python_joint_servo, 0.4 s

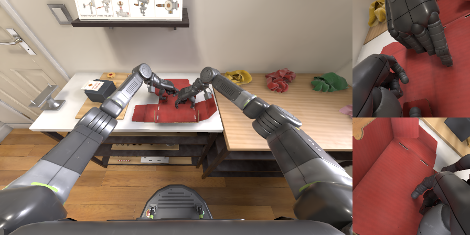R joints 70 20 -65 61 93 -70 -58, 564 -50 16, 1 0 -100, 3 100 0, 45, tips 11 6 124, 15 88 124, 6 44 74, -10 40 66, -22 39 60. L joints 67 9 -45 44 77 -68 -55, 632 38 19, 2 -8 -100, -31 95 -9, 26, tips 17 -19 106, 16 -75 107, 6 -43 74, -10 -40 66, -22 -39 60. Torso joints 256. Base. Camera 102 1 537, 60 0 -80, -1 -100 0
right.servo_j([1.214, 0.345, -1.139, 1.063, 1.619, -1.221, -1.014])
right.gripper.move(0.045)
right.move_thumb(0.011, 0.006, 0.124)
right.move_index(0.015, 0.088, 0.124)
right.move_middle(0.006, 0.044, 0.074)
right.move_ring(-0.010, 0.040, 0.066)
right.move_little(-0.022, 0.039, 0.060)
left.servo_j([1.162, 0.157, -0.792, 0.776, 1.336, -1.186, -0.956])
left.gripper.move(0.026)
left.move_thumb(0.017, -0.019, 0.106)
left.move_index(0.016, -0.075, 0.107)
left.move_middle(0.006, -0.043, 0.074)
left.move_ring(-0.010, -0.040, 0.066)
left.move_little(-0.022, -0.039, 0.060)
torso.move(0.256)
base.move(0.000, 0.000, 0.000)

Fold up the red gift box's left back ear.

right.servo_j([1.196, 0.343, -1.152, 1.040, 1.606, -1.215, -1.029])
right.gripper.move(0.030)
right.move_thumb(0.011, 0.005, 0.124)
right.move_index(0.016, 0.077, 0.125)
right.move_little(-0.021, 0.039, 0.060)
left.servo_j([1.171, 0.167, -0.795, 0.795, 1.340, -1.196, -0.939])
left.move_thumb(0.017, -0.018, 0.106)
left.move_index(0.016, -0.075, 0.108)
left.move_middle(0.006, -0.044, 0.074)
left.move_ring(-0.010, -0.041, 0.066)
left.move_little(-0.021, -0.040, 0.060)
torso.move(0.255)
